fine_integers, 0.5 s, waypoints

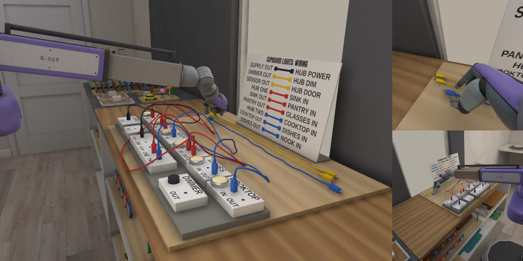R 853 37 894, 2 61 -79, 98 -18 -11, 7, tips 15 30 122, 15 65 123, 7 37 86, -8 31 79, -18 33 71. Base. Camera 118 -1005 1212, 51 81 -30, 84 -54 -1
85281,3734,89405,-20188,-16217,-5721,655,1479,2952,12196,1526,6549,12265,660,3665,8644,-844,3147,7859,-1820,3252,7070,0,0,0

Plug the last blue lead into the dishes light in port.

86177,4868,87417,-20117,-16292,-5777,658,1485,2879,12203,1511,6610,12283,661,3672,8655,-843,3133,7785,-1793,3268,7104,7,10,0
